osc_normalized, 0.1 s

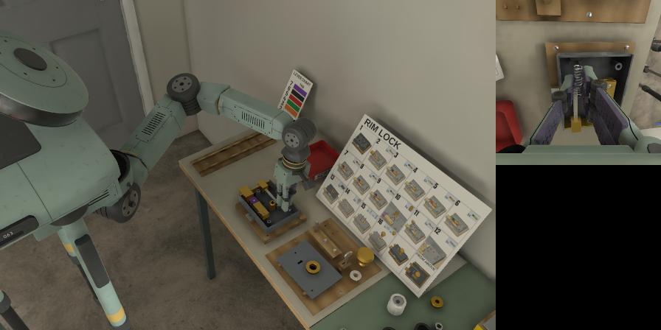R 638 -214 75, -13 0 -99, -99 10 13, 11. Base. Camera 21 -814 1106, 43 55 -72, 77 -63 -1

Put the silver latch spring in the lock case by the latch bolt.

[0.002, 0.006, -0.007, 0.026, -0.008, 0.000, 0.87, 0.000, 0.000, 0.000]
